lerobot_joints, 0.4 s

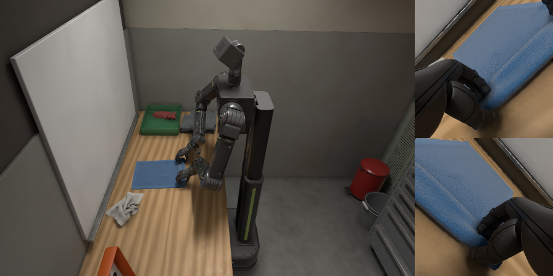R joints 34 42 -106 101 -25 -57 107, 340 -131 19, 10 4 -99, 98 18 11, 24, tips 13 20 104, 18 56 105, 3 58 105, -11 58 102, -24 63 92. L joints 18 28 -88 97 -27 -66 97, 323 43 19, 11 -4 -99, -99 7 -11, 26, tips 13 -20 104, 18 -58 105, 3 -58 106, -11 -58 102, -23 -61 92. Torso joints 917. Base. Camera 214 1279 1254, -2 -81 -59, -100 1 2
{"right_j1.pos": 33.8, "right_j2.pos": 41.7, "right_j3.pos": -105.8, "right_j4.pos": 100.9, "right_j5.pos": -25.0, "right_j6.pos": -56.7, "right_j7.pos": 107.1, "right_grip.pos": 30, "right_thumb_x.pos": 12.9, "right_thumb_y.pos": 19.9, "right_thumb_z.pos": 104.5, "right_index_x.pos": 18.2, "right_index_y.pos": 56.2, "right_index_z.pos": 105.4, "right_middle_x.pos": 3.2, "right_middle_y.pos": 57.7, "right_middle_z.pos": 105.0, "right_ring_x.pos": -10.8, "right_ring_y.pos": 58.2, "right_ring_z.pos": 102.0, "right_little_x.pos": -23.5, "right_little_y.pos": 62.8, "right_little_z.pos": 92.1, "left_j1.pos": 18.0, "left_j2.pos": 28.4, "left_j3.pos": -88.4, "left_j4.pos": 97.0, "left_j5.pos": -26.9, "left_j6.pos": -65.9, "left_j7.pos": 96.6, "left_grip.pos": 32, "left_thumb_x.pos": 12.5, "left_thumb_y.pos": -19.6, "left_thumb_z.pos": 104.3, "left_index_x.pos": 17.7, "left_index_y.pos": -57.9, "left_index_z.pos": 105.5, "left_middle_x.pos": 3.4, "left_middle_y.pos": -58.0, "left_middle_z.pos": 105.6, "left_ring_x.pos": -10.5, "left_ring_y.pos": -57.7, "left_ring_z.pos": 102.4, "left_little_x.pos": -23.3, "left_little_y.pos": -61.4, "left_little_z.pos": 92.1, "t1.pos": 917.1, "forward.pos": 0.0, "left.pos": 0.0, "turn_left.pos": 0.0}

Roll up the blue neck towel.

{"right_j1.pos": 34.3, "right_j2.pos": 41.2, "right_j3.pos": -105.5, "right_j4.pos": 99.9, "right_j5.pos": -24.1, "right_j6.pos": -55.9, "right_j7.pos": 106.8, "right_grip.pos": 1, "right_thumb_x.pos": 13.0, "right_thumb_y.pos": 26.6, "right_thumb_z.pos": 104.6, "right_index_x.pos": 17.2, "right_index_y.pos": 48.1, "right_index_z.pos": 105.2, "right_middle_x.pos": 3.2, "right_middle_y.pos": 49.8, "right_middle_z.pos": 105.0, "right_ring_x.pos": -10.8, "right_ring_y.pos": 50.2, "right_ring_z.pos": 102.1, "right_little_x.pos": -23.5, "right_little_y.pos": 55.2, "right_little_z.pos": 92.1, "left_j1.pos": 18.5, "left_j2.pos": 28.1, "left_j3.pos": -88.1, "left_j4.pos": 96.1, "left_j5.pos": -26.1, "left_j6.pos": -65.1, "left_j7.pos": 96.3, "left_grip.pos": 2, "left_thumb_x.pos": 12.6, "left_thumb_y.pos": -25.1, "left_thumb_z.pos": 104.4, "left_index_x.pos": 17.8, "left_index_y.pos": -49.0, "left_index_z.pos": 105.6, "left_middle_x.pos": 3.4, "left_middle_y.pos": -49.2, "left_middle_z.pos": 105.7, "left_ring_x.pos": -10.5, "left_ring_y.pos": -48.7, "left_ring_z.pos": 102.5, "left_little_x.pos": -23.4, "left_little_y.pos": -54.2, "left_little_z.pos": 92.1, "t1.pos": 916.9, "forward.pos": 0.0, "left.pos": 0.0, "turn_left.pos": 0.0}
